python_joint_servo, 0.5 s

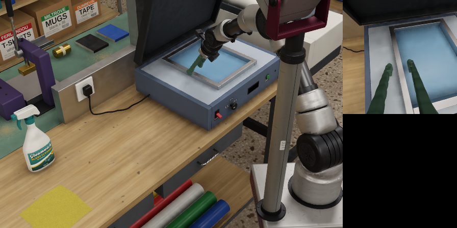R joints -24 38 6 91 -8 17 -11, 661 343 171, 47 29 -83, 67 -73 13, 44. Torso joints 247. Camera -1001 439 1274, 78 0 -63, -2 -100 -3
arm.servo_j([-0.419, 0.661, 0.111, 1.591, -0.131, 0.290, -0.185])
arm.gripper.move(0.044)
torso.move(0.247)

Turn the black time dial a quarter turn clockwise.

arm.servo_j([-0.318, 0.420, 0.142, 1.991, -0.144, 0.119, -0.247])
arm.gripper.move(0.049)
